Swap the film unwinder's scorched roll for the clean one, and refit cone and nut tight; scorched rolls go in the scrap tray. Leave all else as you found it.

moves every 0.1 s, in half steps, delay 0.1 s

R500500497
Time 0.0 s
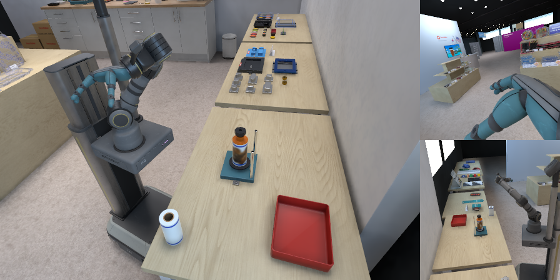C538 R427568384475550417403490523081t513490603i518589604m503590605e438585483

R500494497
R501482498e500482500
R500464500e500464500
R498448499e500450500
R498440499e498446496
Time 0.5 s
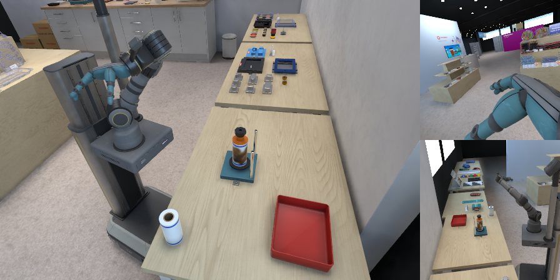C538 R427565384475550417403490523081t513490603i518589604m503590605e438583482

R500440497e499448494
R500446497e500448497
R500448497e500450500
R501452498e502450501
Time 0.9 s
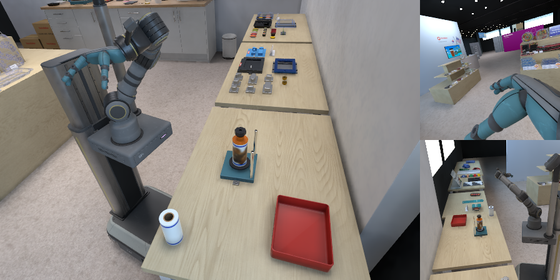C538 R427554384475550417403490523081t513490603i518589604m503590605e438573482

R501454498e500450503
R501464498e503452507
R500478497
hold
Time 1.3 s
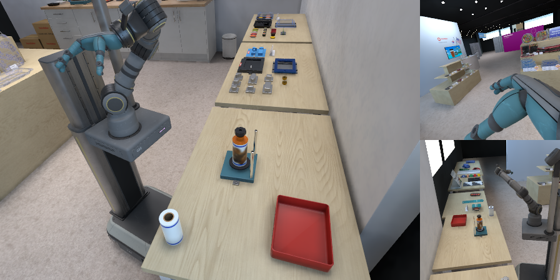C538 R427546384475550417403490523081t513490603i518589604m503590605e438565482

hold
hold
hold
hold
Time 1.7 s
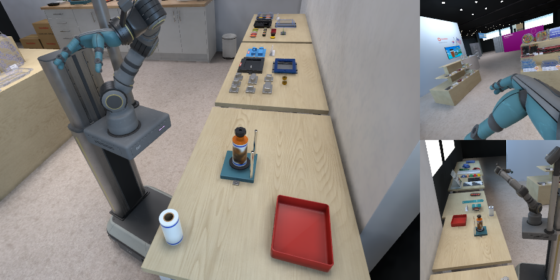C538 R427545384475550417403490523081t513490603i518589604m503590605e438563483

B503498504
B510494517
B521488536
B532483552
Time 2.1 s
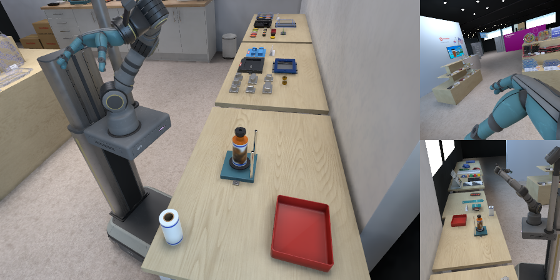C538 R430545383478550416403490520081t513490603i518589604m503590605e439563482

B539479563
B541478567
B538479564
B532482554
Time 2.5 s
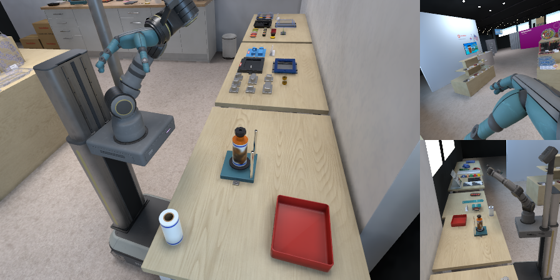C538 R457545377493550414401490502081t513490603i518589604m503590605e447563477

B523487539
B512494520
hold
hold
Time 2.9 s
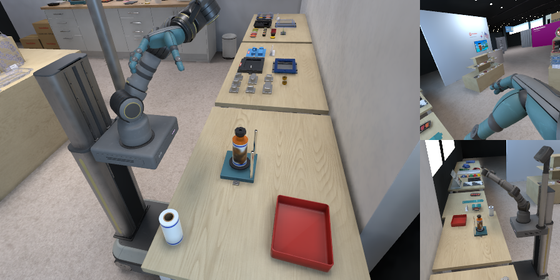C538 R472546377501550413401489493081t513490603i518589604m503590605e453563475

hold
hold
hold
hold
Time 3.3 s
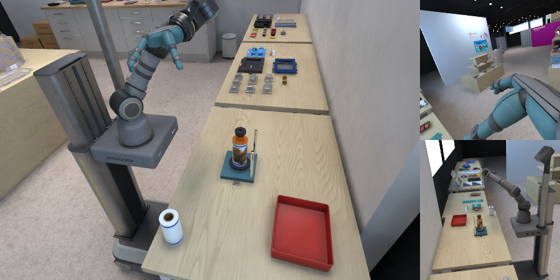C538 R471545377501550413401490493081t513490603i518589604m503590605e453563475

hold
R500498500
R500494503501498498500
R500488510501494496500
R500482517501492491500
R498476523504488488500e463480511
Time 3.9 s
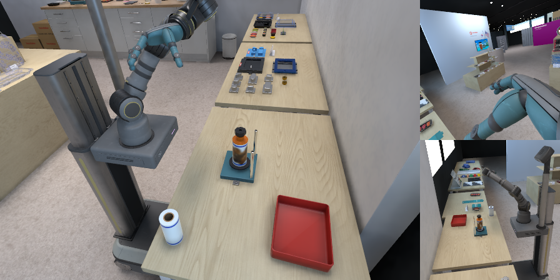C538 R471544378503550414401491491081t513490603i518589604m503590605e452562476

R496472527504486483500e452474510
R495470528508482481500e441468508
R491470528510480478500e436468504
R490472525513478478500e431466498
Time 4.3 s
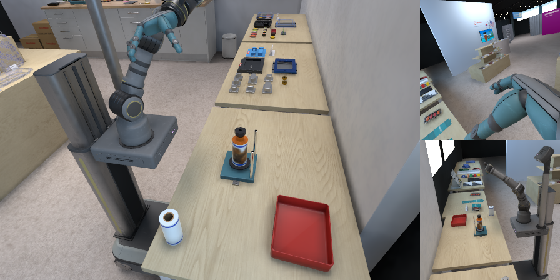C538 R471539384516552416402502482081t513490603i518589604m503590605e445558478

R489480519518476478500e426468487
R493490510522474479500e425468475
R497502500528472481500e427470461
R507516490531470483500e432470448
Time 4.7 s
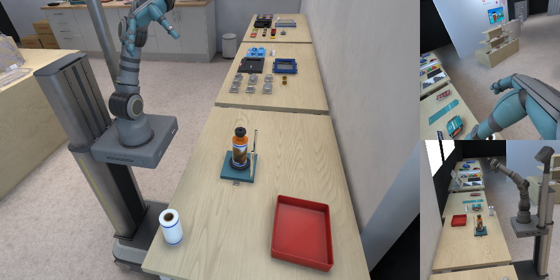C538 R470536388535557426407517469081t513490603i518589604m503590605e432553476

R519532484535470488500e441474437
R534550480537470492500e457480426
R551566479540470499500e474486418
R569580485540468506500e492494414
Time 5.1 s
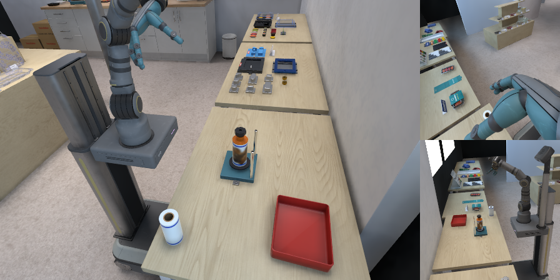C538 R474543386552567447415532458081t513490603i518589604m503590605e421548466

R585592493540468513500
R596604506538468519500
R603612520534468524500e548512431
R606618537531468529500e562518446
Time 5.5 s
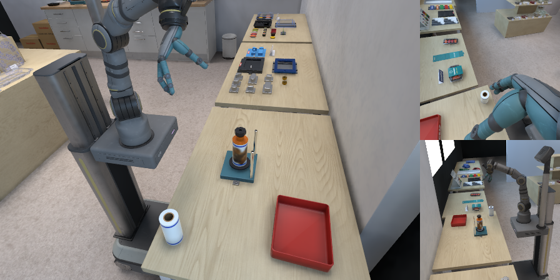C538 R488560386553581475421536451081t513490603i518589604m503590605e422548451

R607620553525468534500e573522461
R602618567519470535500e580526476
R593614577514470536500e580530490
R581608583509472536500e578532503
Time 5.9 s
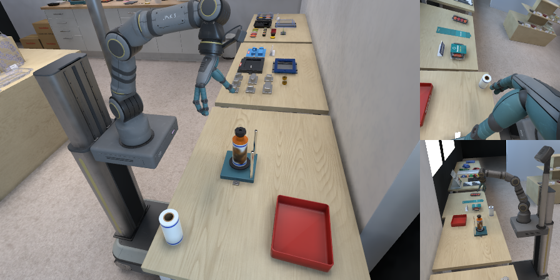C538 R506581396537593496424528441081t513490603i518589604m503590605e434551442

R570598588505472535500e576532514
R560590586502474533500e569532524
R548578582498476530500e560530530
R536568574496480527500e552528531
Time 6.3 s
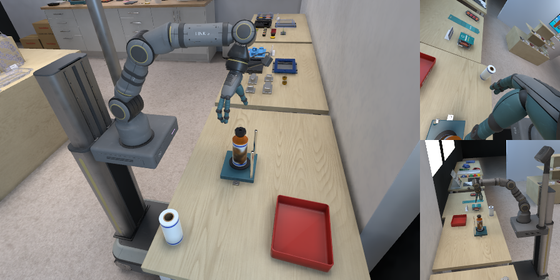C538 R517599411517599504430514430081t513490603i518589604m503590605e448557444

R527554565494484523500e540524530
R519544553495486518500e532522527
R514532539495490514500
R509522526497492508500
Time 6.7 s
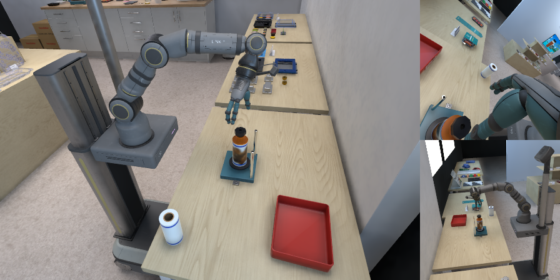C538 R521608423503600501437502423081t513490603i518589604m503590605e456561450

R505512513
hold
hold
hold
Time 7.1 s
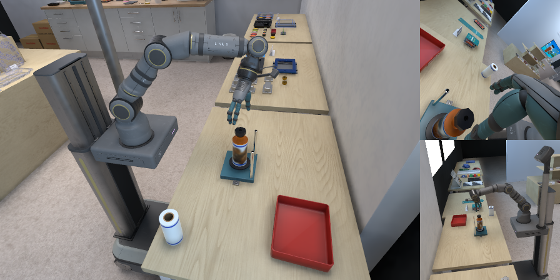C538 R522611425500600500439500421081t513490603i518589604m503590605e458563451

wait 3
R500498497
hold
hold
R500516500500504500500t500505501i500495501m500494500
R499534502500510500500t500511501i500489501m500489500
R499556504500516500500i500488501m500488500
R500564507500520500500t500513500i500488500m500488500
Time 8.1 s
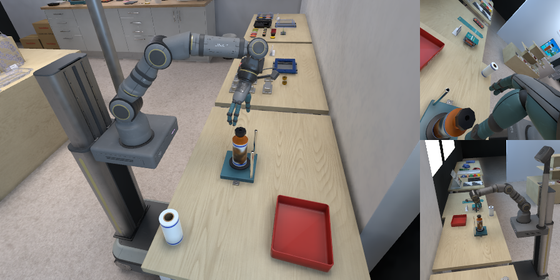C538 R522613425500600500437500422078t513494604i518584605m503585605e458563451

R501566506500520500500t500511500i500490500m500489500
R499562504500518500500t500510500i500494500m500497500
R499550502502514501500t500502500i500499500m500499500
R498536499502510501500t500505500i500498500m500498500
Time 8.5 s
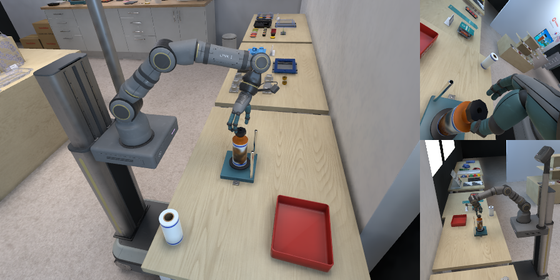C538 R522624426500600500428500430051t513508605i518571606m503572605e461567451

R500520497t501517498i500489499m500492499
R500508497t500501500i500498500m500498500
Rt500497500m500499500
Rt500494500
